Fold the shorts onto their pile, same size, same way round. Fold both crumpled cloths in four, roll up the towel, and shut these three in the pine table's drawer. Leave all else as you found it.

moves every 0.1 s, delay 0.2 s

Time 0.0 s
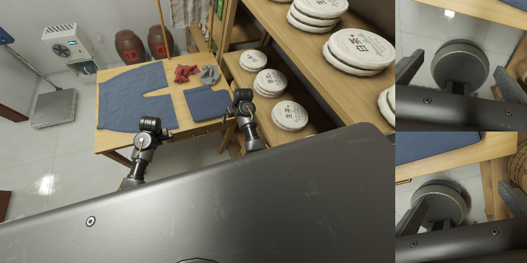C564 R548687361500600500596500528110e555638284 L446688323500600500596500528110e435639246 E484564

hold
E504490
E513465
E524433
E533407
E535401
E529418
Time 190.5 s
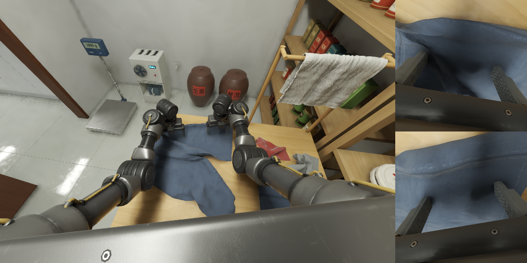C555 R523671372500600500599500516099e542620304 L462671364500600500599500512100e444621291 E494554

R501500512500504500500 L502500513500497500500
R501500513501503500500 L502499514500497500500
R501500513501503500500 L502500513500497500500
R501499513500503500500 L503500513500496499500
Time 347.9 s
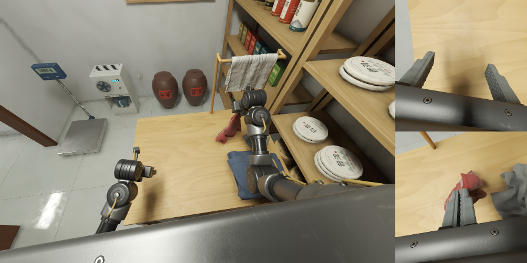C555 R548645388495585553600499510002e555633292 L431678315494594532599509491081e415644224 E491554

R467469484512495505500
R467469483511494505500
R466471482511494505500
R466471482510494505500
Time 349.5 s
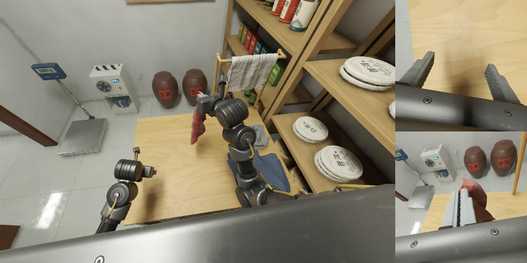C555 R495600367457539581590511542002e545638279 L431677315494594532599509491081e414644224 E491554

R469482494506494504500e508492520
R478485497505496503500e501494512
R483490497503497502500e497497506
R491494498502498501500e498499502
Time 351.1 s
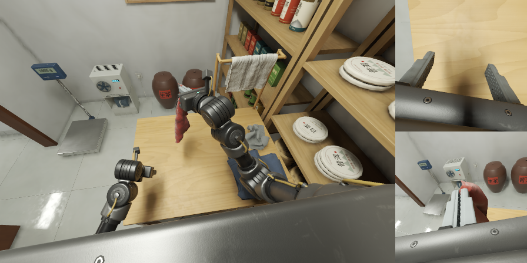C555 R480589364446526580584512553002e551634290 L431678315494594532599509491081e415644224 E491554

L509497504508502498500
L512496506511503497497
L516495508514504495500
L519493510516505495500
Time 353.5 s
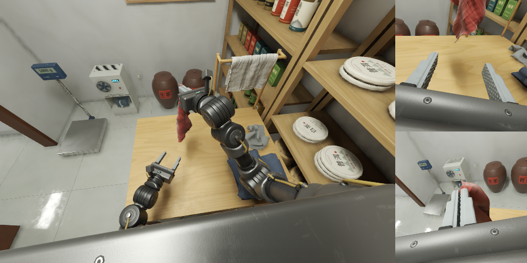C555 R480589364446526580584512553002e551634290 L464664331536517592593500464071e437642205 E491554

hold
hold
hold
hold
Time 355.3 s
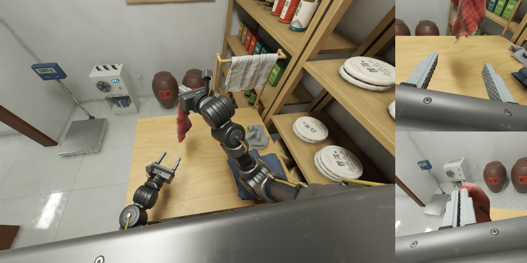C555 R480589364446526580584512553002e551634291 L464664331536517592593500464071e437642205 E491554

hold
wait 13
R500500500508496489500
R500500500516493477500
R500500500521490469500
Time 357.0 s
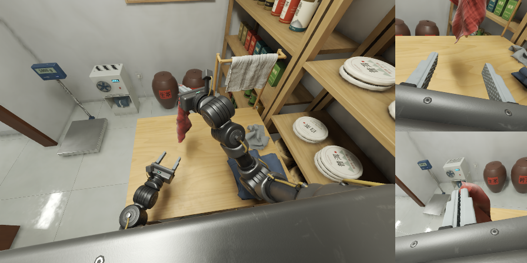C555 R480589364446526580584512553002e551634291 L464664331536517592593500464071e437642205 E491554

R500501499521490468500
R500501499521490468500
R499500499521490468500 L500500500
R499500499521490468500e527476527
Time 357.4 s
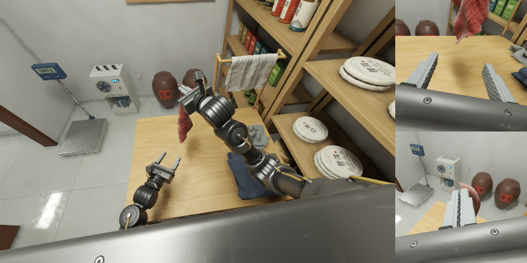C555 R480589364446525580575471559002e561629299 L464664331536517592593500464071e437642205 E491554

R499500500521490468500
R500501500521490468500
R499500499521489468500
R499500499521489468500
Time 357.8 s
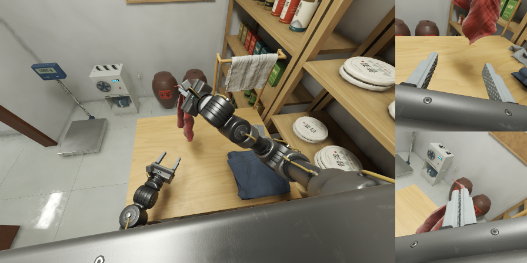C555 R480589365446526580542425551002e573618311 L464664331536517592593500464071e437642205 E491554

R499500498521489468500
R499501499521490468500
R500501499522490468500
R500501500522490469500
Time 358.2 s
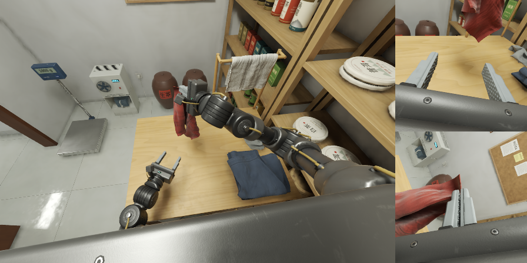C555 R480589365446526580504406533002e578611317 L464664331536517592593500464071e437642205 E491554

R500501499521490468500e511467519
R499500499521490468500
R500500499521490468500
R499501499521489468500
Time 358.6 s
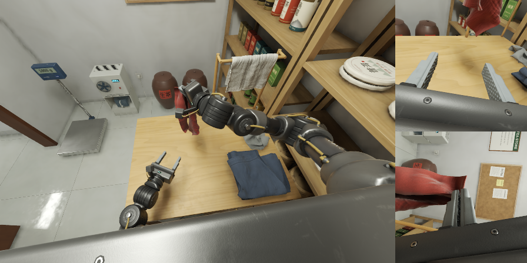C555 R480589364446525580462408503002e583600324 L464664331536517592593500464071e437642205 E491554

R500500499520490470500
R500500500514494480500
R500501499506497491500
hold
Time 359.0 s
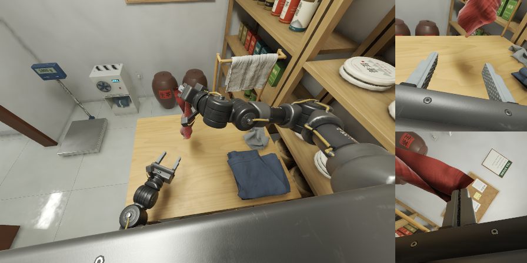C555 R480589364446526580430434474002e585588329 L464664331536517592593500464071e437642205 E491554

R500500500500500500500
hold
hold
hold
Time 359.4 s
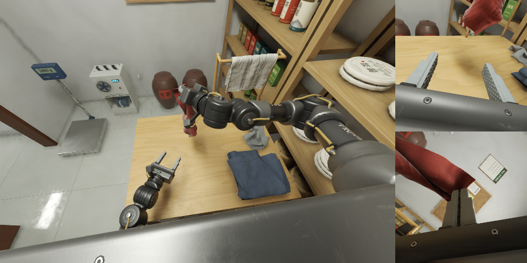C555 R480589364446526580425441468002e586586330 L464664331536517592593500464071e437642205 E491554

hold
hold
hold
hold
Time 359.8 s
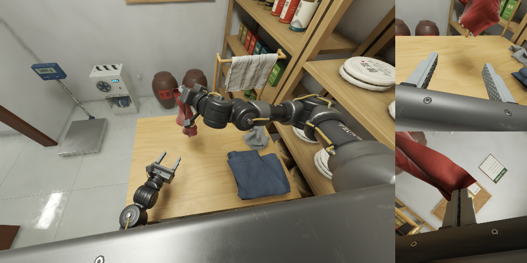C555 R480589364446526580425441469002e586586330 L464664331536517592593500464071e437642205 E491554

hold
hold
hold
hold
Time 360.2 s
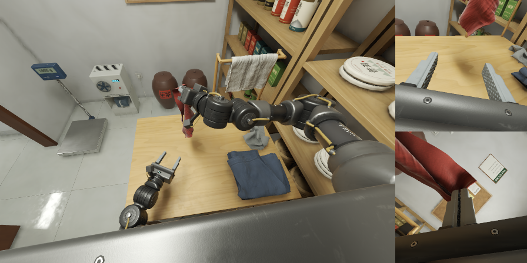C555 R480589364446526580425441469002e586586330 L464664331536517592593500464071e437642205 E491554

hold
hold
hold
hold
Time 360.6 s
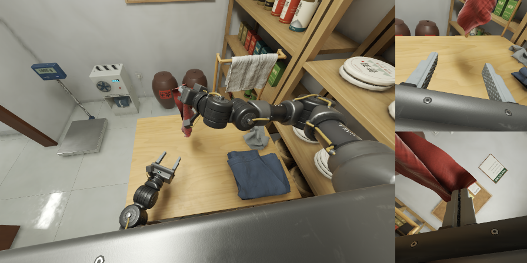C555 R480589364446526580425441469002e586586330 L464664331536517592593500464071e437642205 E491554

hold
hold
hold
hold
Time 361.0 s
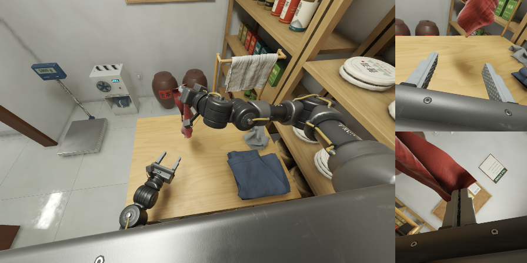C555 R480589364446526580425441469002e586586330 L464664331536517592593500464071e437642205 E491554

hold
hold
hold
hold
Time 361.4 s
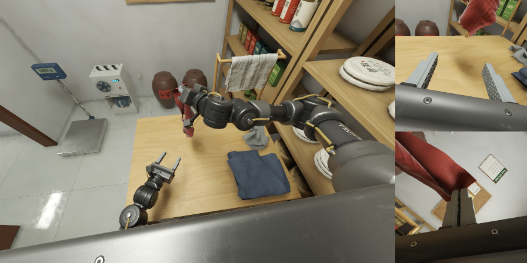C555 R480589364446526580425441469002e586586330 L464664331536517592593500464071e437642205 E491554

hold
hold
hold
hold
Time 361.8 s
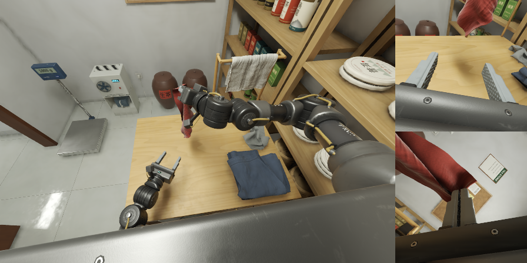C555 R480589364446526580425441469002e586586330 L464664331536517592593500464071e437642205 E491554

hold
hold
hold
hold
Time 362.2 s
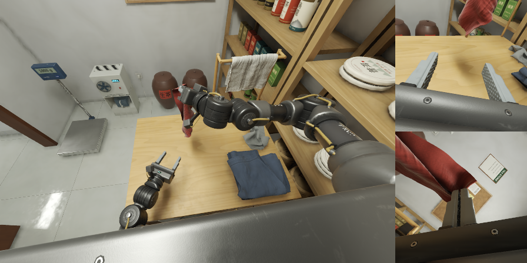C555 R480589364446526580425441469002e586586330 L464664331536517592593500464071e437642205 E491554

hold
hold
hold
hold
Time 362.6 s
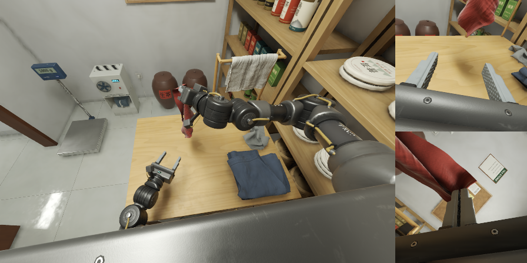C555 R480589364446526580425441469002e586586330 L464664331536517592593500464071e437642205 E491554

hold
hold
hold
hold
hold
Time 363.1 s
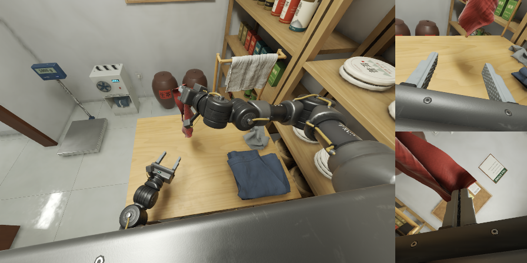C555 R480589364446526580425441469002e586586330 L464664331536517592593500464071e437642205 E491554

hold
hold
hold
hold
hold
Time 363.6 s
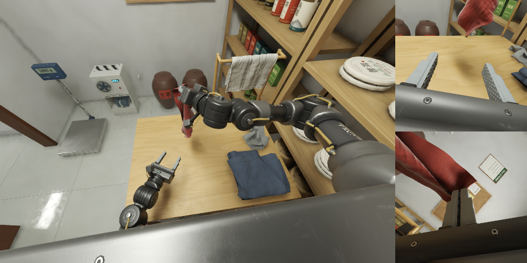C555 R480589364446526580425441469002e586586330 L464664331536517592593500464071e437642205 E491554

L495501498498499500497
L490502497496498501500
L482503495493497502500
L475504493490496502493
L466506490486494503500
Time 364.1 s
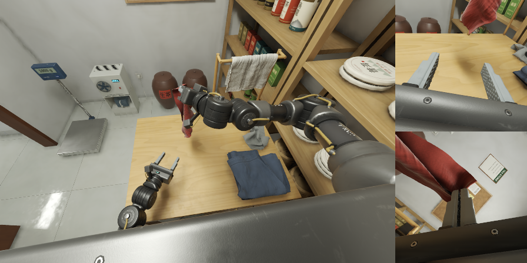C555 R480589364446526580425441469002e586586330 L461664330534522592594500466068e436642204 E491554

L461507488484493503495
L458508486483492504500
L457508486482492504495e485499496
L457508486482492504500e483500500
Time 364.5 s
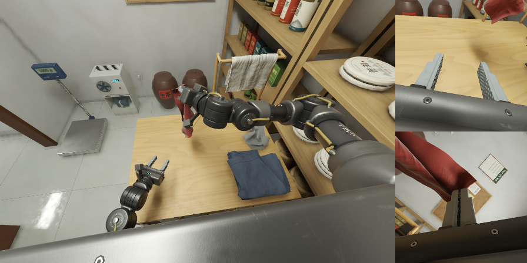C555 R480589364446526580425441469002e586586330 L449666327526538589596498472055e433642201 E491554

L456507486482492504495
L457507486483492504500
L459507486483493504496
L463506487484494503500
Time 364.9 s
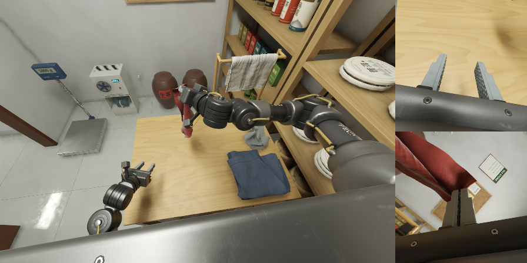C555 R480589364446526580425441469002e585586330 L433669321515559579599497483045e426641201 E491554

L468505489486494503500
L476503492490495502500
L484503494493497502500
L492501497
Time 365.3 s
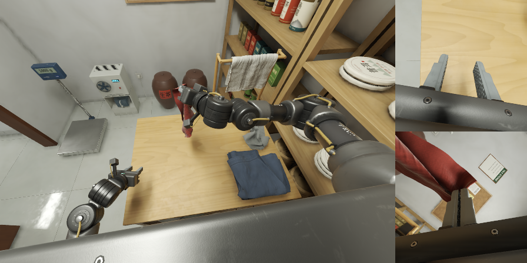C555 R480589364446526580425441469002e586586330 L419672316505575566600499493041e411640205 E491554

hold
hold
L500500500
hold
hold
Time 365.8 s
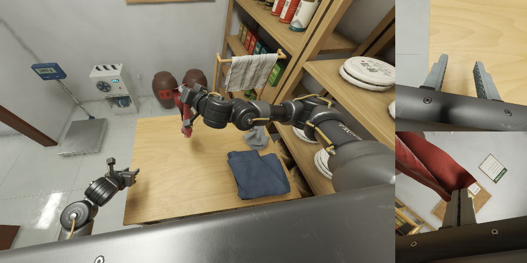C555 R480589364446526580425441469002e586586330 L416672315504577564600500494041e408640206 E491554

R499500499500500501500
R498500499498501502500
R497500499496501505500
R496501499494502507500
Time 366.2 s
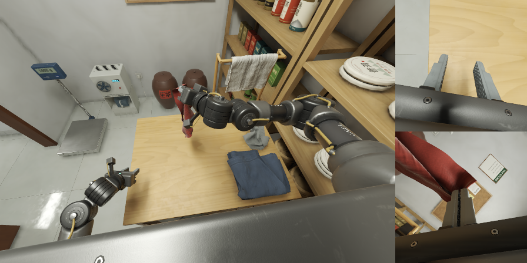C555 R479589364446526580426441469002e586586330 L416672315504577564600500494041e408640206 E491554

R494502498492503510500
R492503497490504512500
R490503496488504514500
R490504496488503514500e485529487
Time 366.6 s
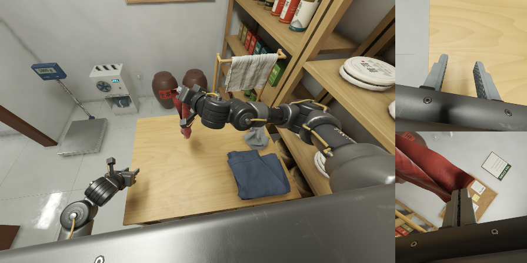C555 R478590364446527580432431477002e584590329 L416672315504577564600500494041e407640206 E491554

R490504496487503515500e485527487
R491504497488504515500e486523488
R490505496488504515500e485522488
R490505496488504515500e486520488
